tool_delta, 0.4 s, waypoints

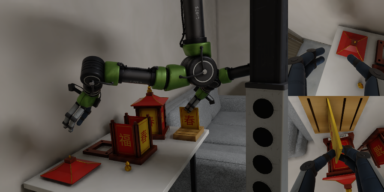R 216 353 1310, -62 76 18, -37 -7 -93, 0, tips 0 -8 145, 12 8 146, -12 8 146. L -273 251 853, -57 82 8, 27 10 96, 51, tips 0 35 146, 12 -34 146, -12 -34 147. Base. Camera 1299, -2 19 98, 100 8 0

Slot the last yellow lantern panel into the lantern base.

R481502477t500514493i500488495m500488495 L500500501500500500501t500500500i500500501m500499500 B500500500
